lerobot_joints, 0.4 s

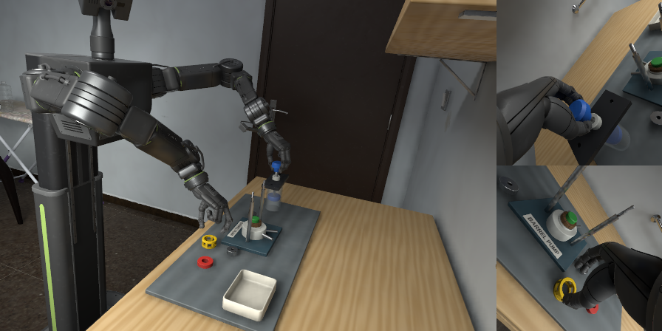R joints 98 29 -125 118 39 -67 98, 482 -93 60, 2 -14 -99, 99 14 0, 45, tips 12 11 105, 20 68 105, 5 68 105, -8 34 55, -18 33 50. L joints 109 52 -123 110 56 -37 58, 571 184 163, 12 -4 -99, -93 34 -13, 19, tips 12 -22 104, 20 -55 105, 6 -52 105, -8 -36 47, -18 -35 42. Torso joints 759. Base. Camera 803 -817 503, -30 90 -32, 93 34 10
{"right_j1.pos": 98.1, "right_j2.pos": 29.5, "right_j3.pos": -125.4, "right_j4.pos": 118.2, "right_j5.pos": 39.1, "right_j6.pos": -67.4, "right_j7.pos": 98.0, "right_grip.pos": 55, "right_thumb_x.pos": 12.4, "right_thumb_y.pos": 10.7, "right_thumb_z.pos": 104.8, "right_index_x.pos": 19.8, "right_index_y.pos": 67.8, "right_index_z.pos": 105.0, "right_middle_x.pos": 5.4, "right_middle_y.pos": 68.0, "right_middle_z.pos": 105.4, "right_ring_x.pos": -8.1, "right_ring_y.pos": 33.6, "right_ring_z.pos": 55.2, "right_little_x.pos": -18.2, "right_little_y.pos": 32.6, "right_little_z.pos": 50.0, "left_j1.pos": 109.4, "left_j2.pos": 52.3, "left_j3.pos": -122.6, "left_j4.pos": 109.6, "left_j5.pos": 56.4, "left_j6.pos": -37.4, "left_j7.pos": 57.8, "left_grip.pos": 23, "left_thumb_x.pos": 12.4, "left_thumb_y.pos": -22.3, "left_thumb_z.pos": 104.0, "left_index_x.pos": 19.8, "left_index_y.pos": -55.4, "left_index_z.pos": 105.3, "left_middle_x.pos": 5.6, "left_middle_y.pos": -51.7, "left_middle_z.pos": 104.5, "left_ring_x.pos": -8.4, "left_ring_y.pos": -36.2, "left_ring_z.pos": 47.1, "left_little_x.pos": -18.2, "left_little_y.pos": -35.2, "left_little_z.pos": 42.4, "t1.pos": 759.3, "forward.pos": 0.0, "left.pos": 0.0, "turn_left.pos": 0.0}

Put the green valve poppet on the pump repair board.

{"right_j1.pos": 100.0, "right_j2.pos": 16.3, "right_j3.pos": -118.3, "right_j4.pos": 108.2, "right_j5.pos": 51.0, "right_j6.pos": -70.2, "right_j7.pos": 95.3, "right_grip.pos": 55, "right_thumb_x.pos": 12.4, "right_thumb_y.pos": 10.8, "right_thumb_z.pos": 104.8, "right_index_x.pos": 19.8, "right_index_y.pos": 67.9, "right_index_z.pos": 105.0, "right_middle_x.pos": 5.3, "right_middle_y.pos": 68.1, "right_middle_z.pos": 105.3, "right_ring_x.pos": -8.1, "right_ring_y.pos": 33.6, "right_ring_z.pos": 55.3, "right_little_x.pos": -18.1, "right_little_y.pos": 32.7, "right_little_z.pos": 50.4, "left_j1.pos": 109.7, "left_j2.pos": 52.3, "left_j3.pos": -122.6, "left_j4.pos": 109.8, "left_j5.pos": 56.8, "left_j6.pos": -37.6, "left_j7.pos": 57.6, "left_grip.pos": 5, "left_thumb_x.pos": 13.7, "left_thumb_y.pos": -33.4, "left_thumb_z.pos": 101.6, "left_index_x.pos": 18.7, "left_index_y.pos": -47.2, "left_index_z.pos": 103.3, "left_middle_x.pos": 4.9, "left_middle_y.pos": -47.9, "left_middle_z.pos": 103.1, "left_ring_x.pos": -8.6, "left_ring_y.pos": -35.5, "left_ring_z.pos": 47.0, "left_little_x.pos": -17.9, "left_little_y.pos": -35.3, "left_little_z.pos": 42.3, "t1.pos": 758.2, "forward.pos": -0.1, "left.pos": 0.1, "turn_left.pos": 0.0}
